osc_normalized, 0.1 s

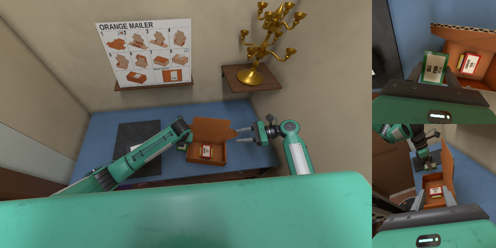R 445 -300 1091, 18 87 -47, 98 -20 0, 45. L 484 -16 977, 14 -2 -99, -19 -98 0, 58. Base. Head -5 56. Camera 126 -8 1702, 56 -5 -83, -8 -100 0

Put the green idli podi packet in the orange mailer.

[0.000, 0.000, 0.000, 0.000, 0.000, 0.000, 0.18, -0.043, -0.135, -0.008, 0.004, 0.001, -0.013, 0.16, 0.000, 0.000, 0.000, 0.000, 0.000]
